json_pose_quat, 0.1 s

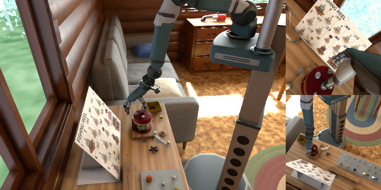R 433 368 156, -6 -3 -100, 75 66 -7, 79, tips 15 0 126, 21 96 127, 4 91 126. Base. Camera -72 1126 839, 44 -72 -54, -86 -51 -1
{"arm": {"position": [0.433, 0.368, 0.156], "rotation": [0.023, -0.413, -0.910, 0.027], "gripper": 0.079, "thumb": [0.015, 0.000, 0.126], "index": [0.021, 0.096, 0.127], "middle": [0.004, 0.091, 0.126]}, "base": [0.000, 0.000, 0.000]}

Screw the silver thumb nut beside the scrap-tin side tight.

{"arm": {"position": [0.428, 0.364, 0.156], "rotation": [0.018, -0.399, -0.916, 0.040], "gripper": 0.096, "thumb": [0.015, -0.012, 0.123], "index": [0.021, 0.105, 0.124], "middle": [0.004, 0.106, 0.126]}}
